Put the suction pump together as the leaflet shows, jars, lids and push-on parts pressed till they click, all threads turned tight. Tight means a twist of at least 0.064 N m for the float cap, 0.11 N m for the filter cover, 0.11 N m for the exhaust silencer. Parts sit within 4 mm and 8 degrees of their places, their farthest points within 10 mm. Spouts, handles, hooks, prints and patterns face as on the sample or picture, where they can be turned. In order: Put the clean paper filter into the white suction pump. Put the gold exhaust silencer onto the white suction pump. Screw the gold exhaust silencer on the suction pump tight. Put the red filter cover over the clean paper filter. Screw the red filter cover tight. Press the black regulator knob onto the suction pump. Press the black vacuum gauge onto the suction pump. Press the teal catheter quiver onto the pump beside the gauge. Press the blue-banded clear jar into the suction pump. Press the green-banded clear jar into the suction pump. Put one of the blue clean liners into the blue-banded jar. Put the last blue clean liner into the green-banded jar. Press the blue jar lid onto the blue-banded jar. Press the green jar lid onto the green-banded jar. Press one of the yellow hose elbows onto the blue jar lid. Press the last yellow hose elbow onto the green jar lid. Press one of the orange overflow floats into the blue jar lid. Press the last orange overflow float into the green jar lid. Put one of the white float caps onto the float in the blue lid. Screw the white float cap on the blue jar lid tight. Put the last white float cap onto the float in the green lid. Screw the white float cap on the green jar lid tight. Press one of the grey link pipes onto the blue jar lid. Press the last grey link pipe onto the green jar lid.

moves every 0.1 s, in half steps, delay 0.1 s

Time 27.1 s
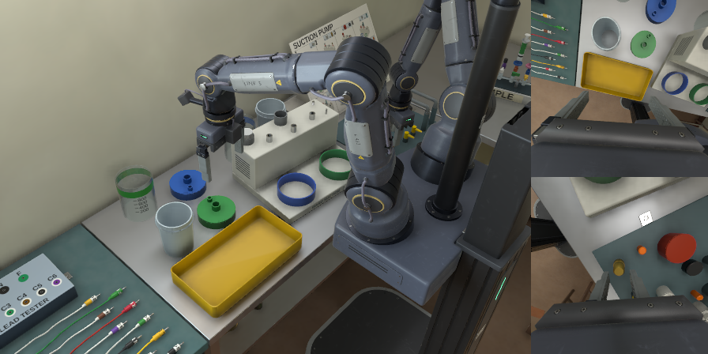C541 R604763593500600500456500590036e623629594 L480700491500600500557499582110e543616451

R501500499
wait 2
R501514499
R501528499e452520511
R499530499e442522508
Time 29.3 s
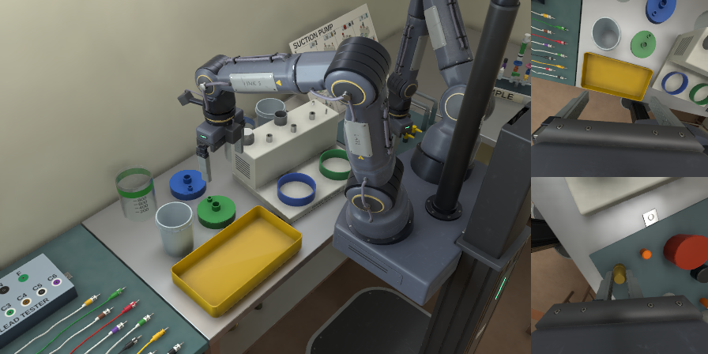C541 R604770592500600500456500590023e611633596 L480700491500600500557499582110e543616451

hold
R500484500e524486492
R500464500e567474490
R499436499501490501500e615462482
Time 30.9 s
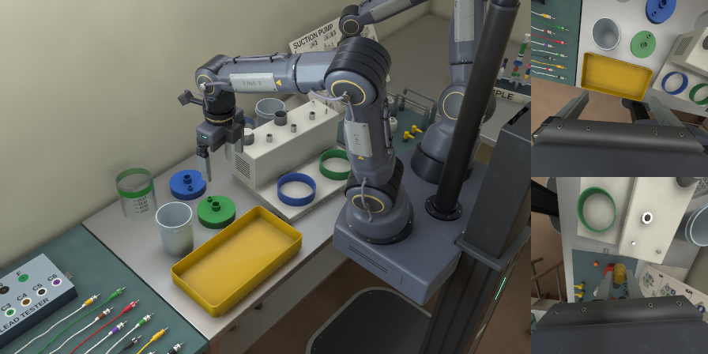C541 R559725606501600500411501546023e625627592 L480700491500600500557500582110e543616451

R412496526500464503500
R433502521500466503500
R458504514501472501500
R479504505500480500500
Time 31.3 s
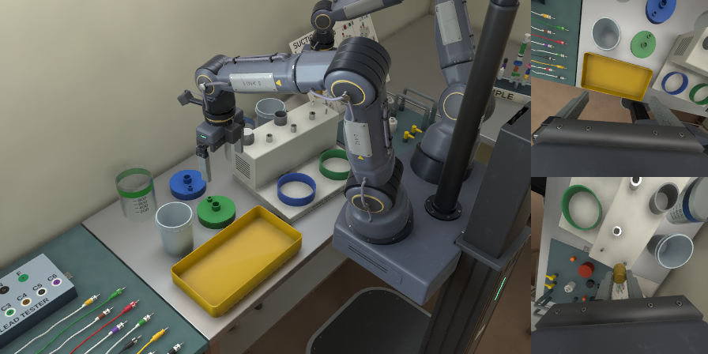C541 R544726611500600500403500523023e614634598 L480700491500600500557500582110e543616451

R492504503500488500500
R499512501
R500520500
R501516499
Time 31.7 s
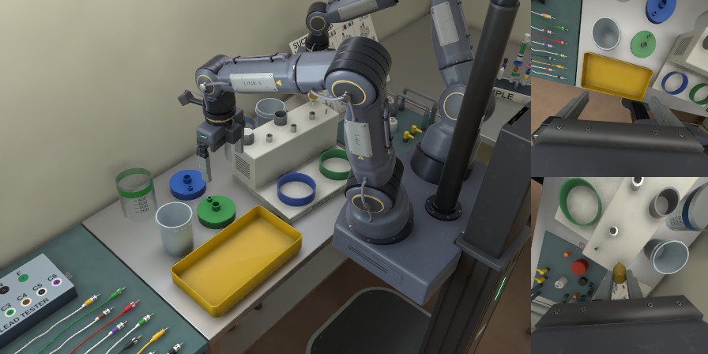C541 R542728611500600500402500518023e612636600 L480700491500600500557499582110e543616451

hold
hold
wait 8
R504498498
hold
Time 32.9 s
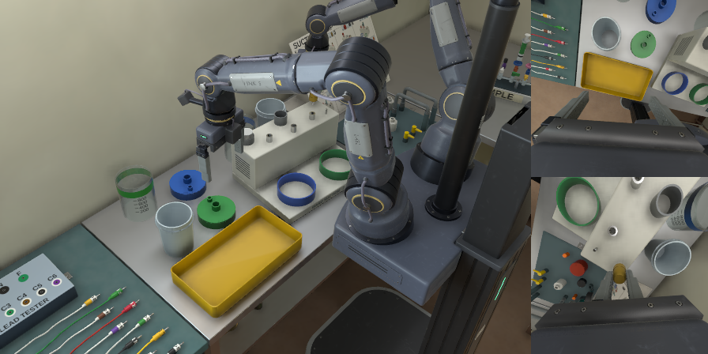C541 R542729611500600500402500518023e612636600 L480700491500600500557499582110e543616451

hold
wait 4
R501502499
R501506499
R501514499
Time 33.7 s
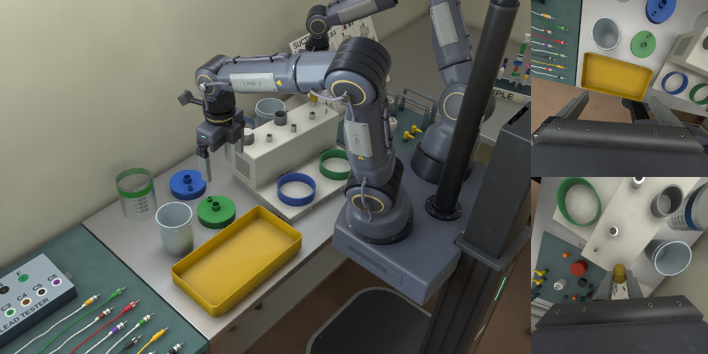C541 R542730611500600500402500518023e612637600 L480700491500600500557499582110e543616451

R503518500
R503512500
hold
hold
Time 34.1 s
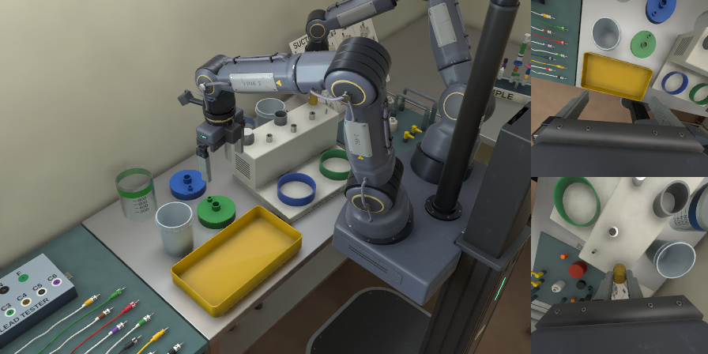C541 R542733611500600500402500518023e611637601 L480700491500600500557499582110e543616451

R503502500500544500500
R503502500500588500500
R503502500500604500500
R503502500500606500500
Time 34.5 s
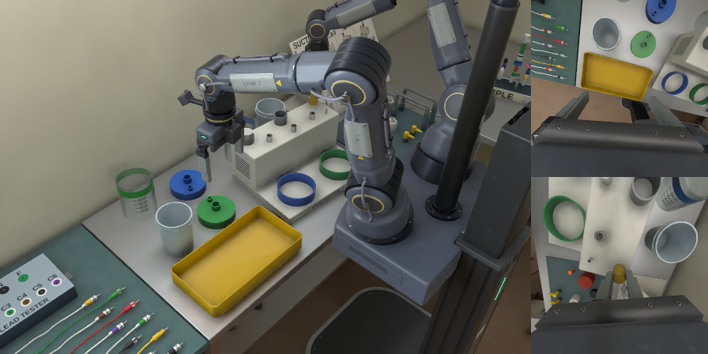C541 R542733611500600499422500563023e609635598 L480700491500600500557499582110e543616451

R503502500500608500500
R503500500500608500500
R503500500501610499500
R504500498501610499500
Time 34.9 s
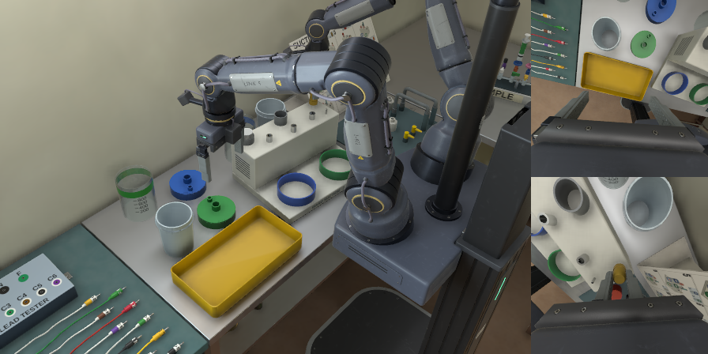C541 R542733611500600500493500600023e606632592 L480700491500600500557499582110e543616451

R504500498500604500500
R503500497500604500500
R503500497500604500500
R503500497500606500500
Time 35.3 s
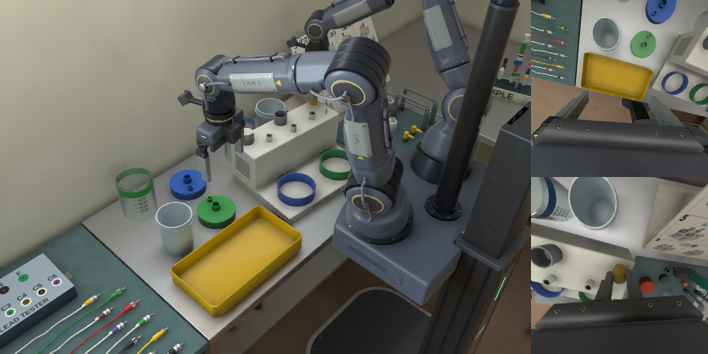C541 R542733611500600500566500575023e603630587 L480700491500600500557500582110e543616451

R503500497500606500500
R501500499500606500500
R501500499500606500500
R501500499500604500500
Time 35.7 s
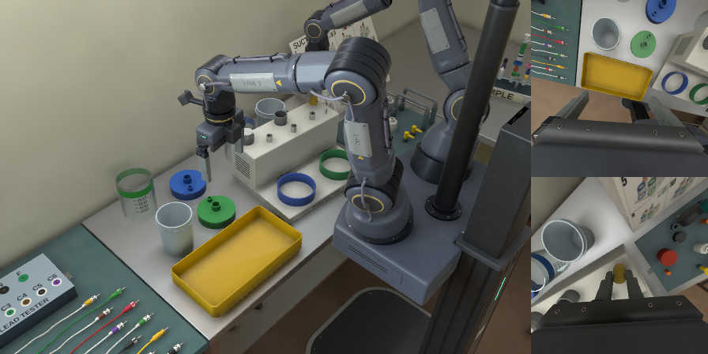C541 R542733611500600500600500505023e599628581 L480700491500600500557499582110e543616451

R501500499500606500500
R501500499500606500500
R501500499500606500500
R501500499500606500500e480502477
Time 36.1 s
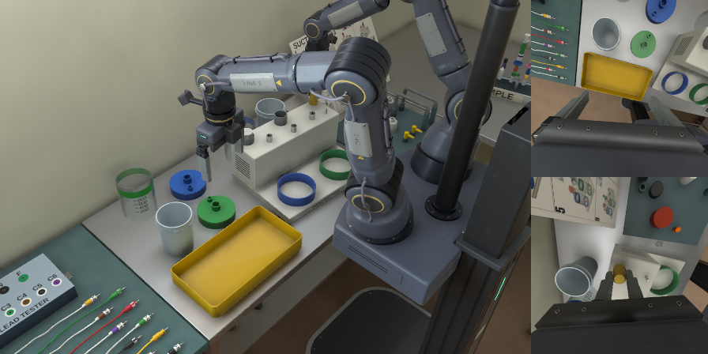C541 R542733611500600500573500432023e594627575 L480700491500600500557500582110e543616451

R501500499500604500500
R501500499500598500500
R501500499500564500500
hold
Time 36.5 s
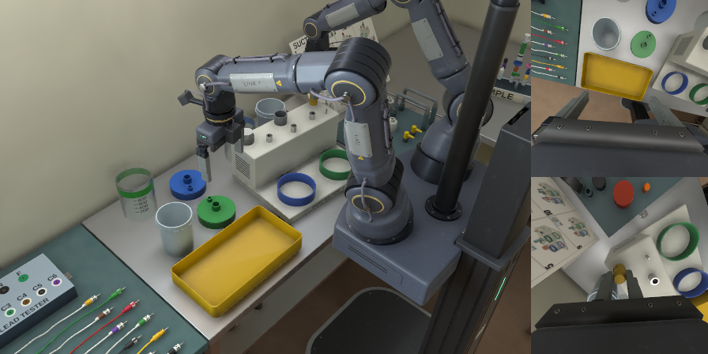C541 R542733611500600500516500401023e591628570 L480700491500600500557499582110e543616451

hold
hold
R501500499500500500510
hold
hold
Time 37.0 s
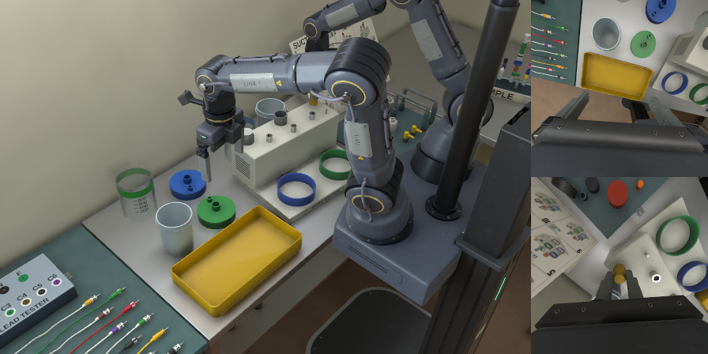C541 R542733611500600500515500401028e591628570 L480700491500600500557499582110e543616451

hold
R503498500500476500500
R503498500500434500500
R504498501500404500500
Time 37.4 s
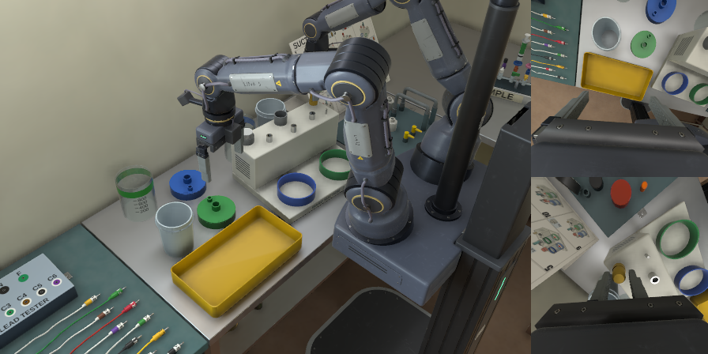C541 R542733610500600500536500407033e592628571 L480700490500600500557499582110e543616451

R504498501500394500500
R503498500500394500500
R503498500500396500500
R504500498500394500500
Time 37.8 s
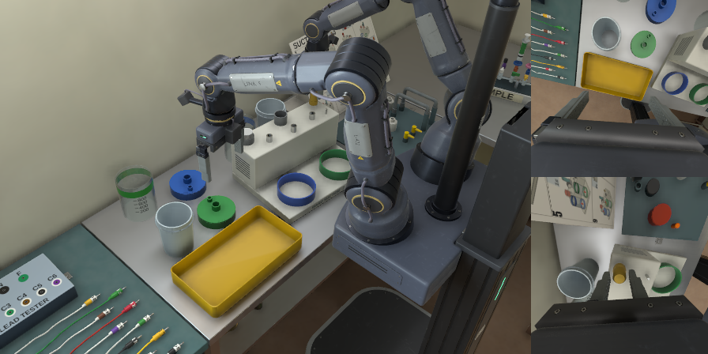C541 R542733611500600501592500461033e597628578 L480700491500600500557499582110e543616451

R503500500499396501500
R501498499500396500500
R501498499500394500500
R501500499500394500500
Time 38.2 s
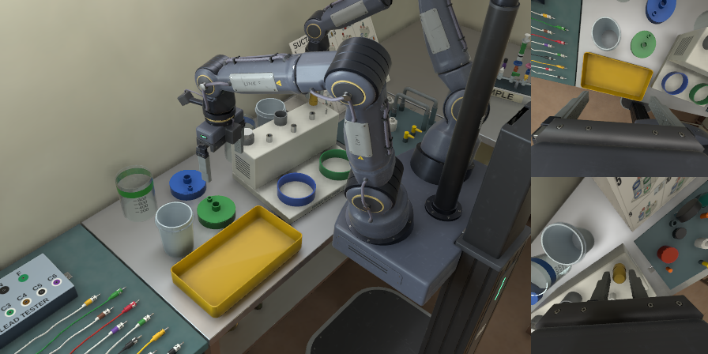C541 R542733610500600500592500538033e601629584 L480700491500600500557499582110e543616451

R503500500500394500500
R503498500500392500500
R503498500500394500500
R503498500500394500500
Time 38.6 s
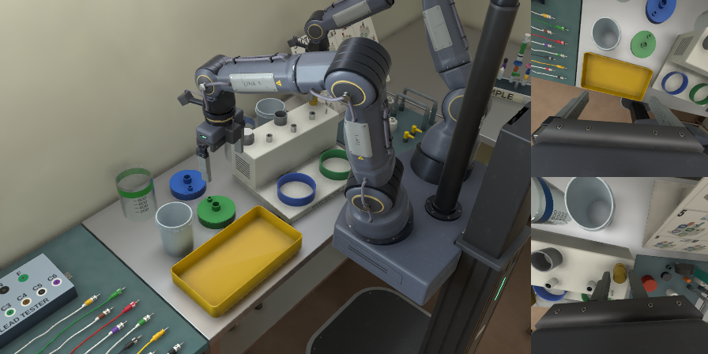C541 R542733611500600500537500593033e605631589 L480700491500600500557499582110e543616451

R501500499500396500500
R501500499500396500500
R503498500500394500500
R503498500500396500500
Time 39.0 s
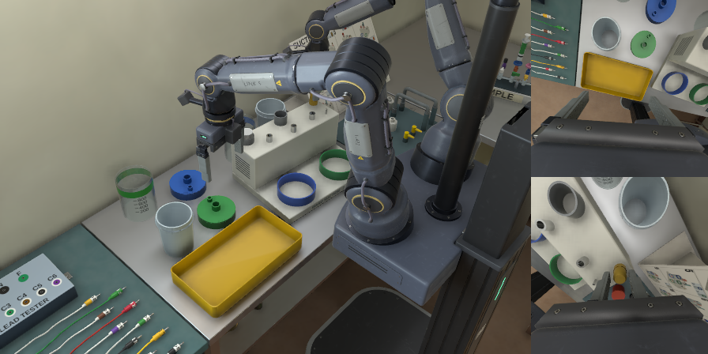C541 R542733611500600500460500592033e608633594 L480700491500600500557499582110e543616451

R501500499500394500500
R501500499500394500500
R501500499500394500500
R503498500500396500500
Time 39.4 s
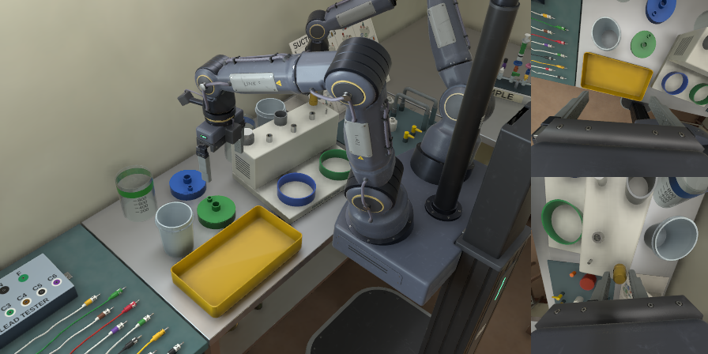C541 R542733610500600500407500536033e610636599 L480700491500600500557499582110e543616451

R503498500500394500500
R503498500500394500500
R501500499500394500500e513522528
R501500499499420501500
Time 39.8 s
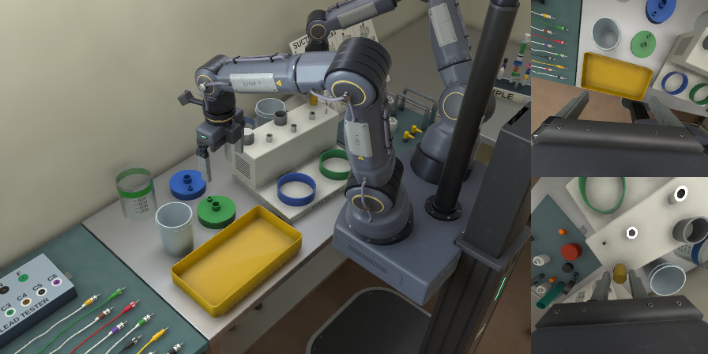C541 R542733611500600500409500458033e613640604 L480700491500600500557499582110e543616451

R503500500500460500500
R501498499
hold
R501498499499500501495
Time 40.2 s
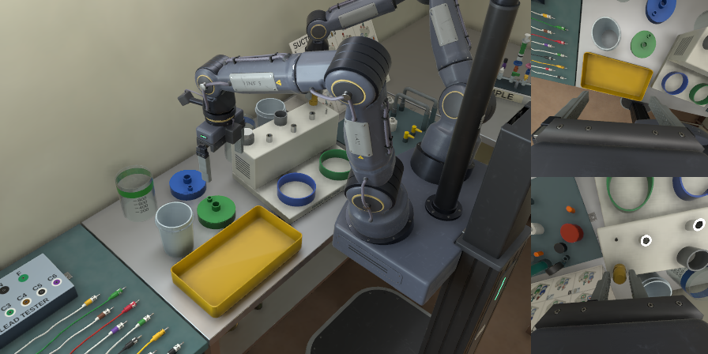C541 R542733611501600500418501443033e613641605 L480700491500600500557499582110e543616451

hold
hold
R503500500500502500495
hold
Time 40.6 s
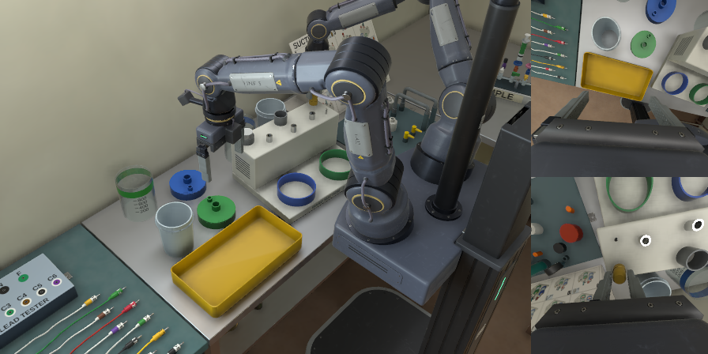C541 R542733611500600500418500443024e614641605 L480700491500600500557499582110e543616451

R501500499500500500495
hold
R501500499500500500495
R501500499500524500500
R501500499500568500500
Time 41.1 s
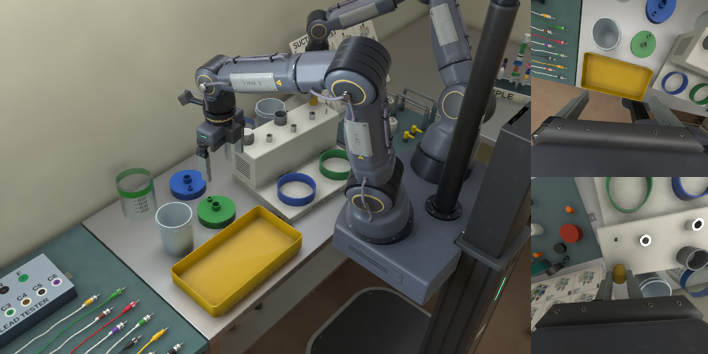C541 R542733611500600500417500444023e613641605 L480700491500600500557499582110e543616451

R501500499500600500500
R503500500500606500500
R503500500501606499500
R503500500501608499500
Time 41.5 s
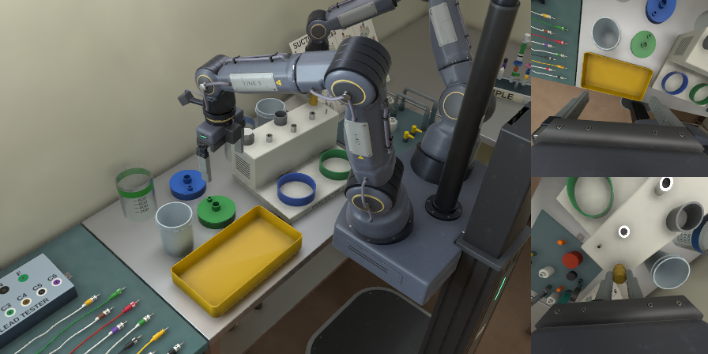C541 R542733611500600500401500513023e611637600 L480700491500600500557499582110e543616451

R503500500500608500500
R503500500500608500500
R503500500500610500500
R504500498500608500500
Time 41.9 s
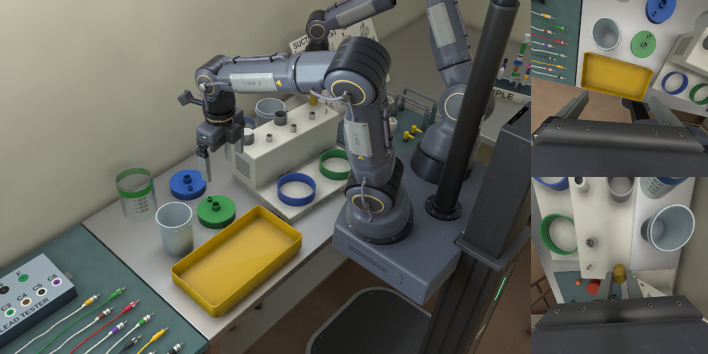C541 R542733611500600500442500582023e608634595 L480700491500600500557499582110e543616451

R504500498500608500500
R504502498500608500500
R504502498499608499500
R504502498499606499500
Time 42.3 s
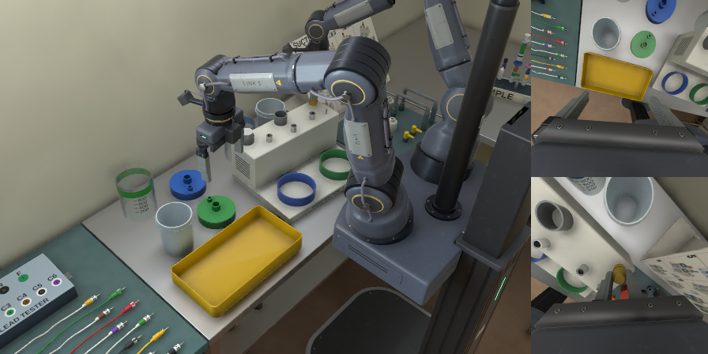C541 R542733611500600500520500598023e605631590 L480700491500600500557499582110e543616451

R504502498500608500500
R503502497500608500500
R503502497500608500500
R503500497500610500500
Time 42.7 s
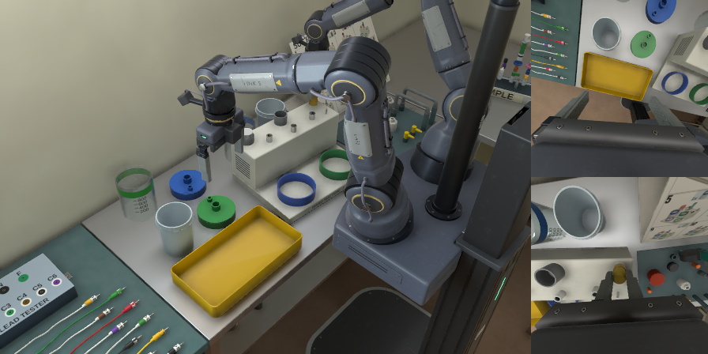C541 R542733611500600500585500553023e601629584 L480700491500600500557499582110e543616451

R503500497500610500500
R503502497500608500500
R503502497500608500500
R503502497500608500500e482500478
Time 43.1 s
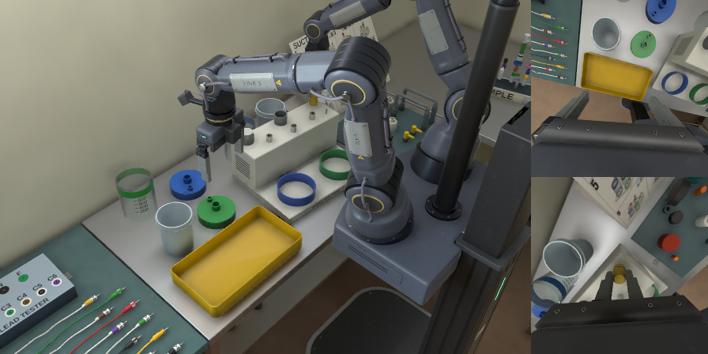C541 R542733611500600501597500474023e596628578 L480700491500600500557500582110e543616451

R503502497500608500500
R503502497499606501500
R503502497500608500500
R503502497500608500500
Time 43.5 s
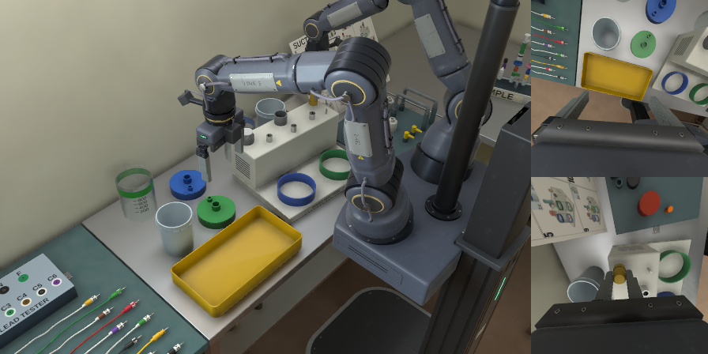C541 R542733611500600500547500412023e592627572 L480700491500600500557499582110e543616451

R501502499500610500500
R501502499500608500500
R501500499500584500500
R501500499500540500500
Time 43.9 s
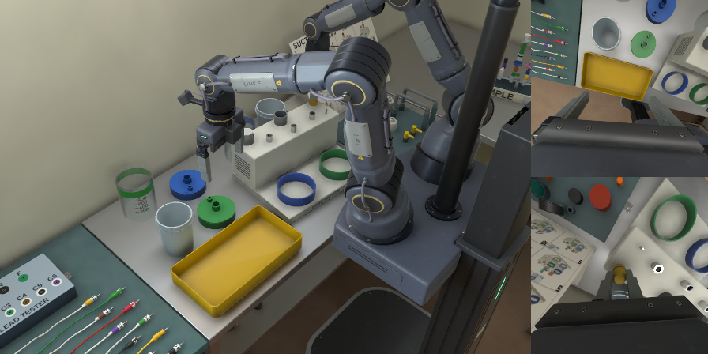C541 R542733611500600500470500405023e587628565 L480700490500600500557499582110e543616451

hold
hold
R501500499500498500510
hold
hold
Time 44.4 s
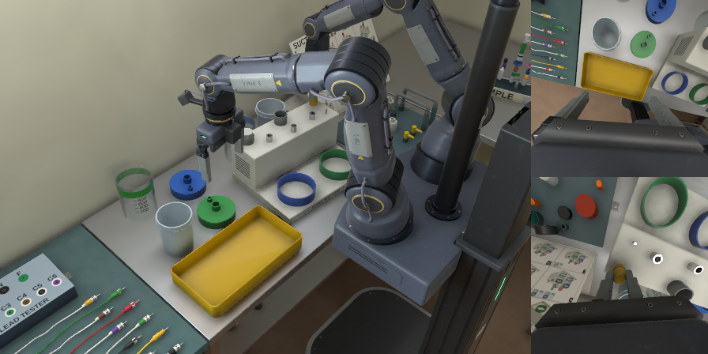C541 R542733611500600500461500408023e587628565 L480700491500600500557499582110e543616451

hold
hold
hold
R503500500500494500500
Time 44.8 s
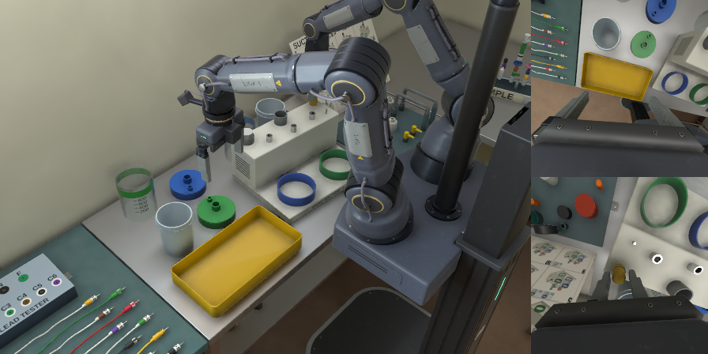C541 R542733610500600500461500408033e587629565 L480700491500600500557499582110e543616451

R503498500500456500500
R503498500500416500500
R504498501500396500500
R503498500499394501500
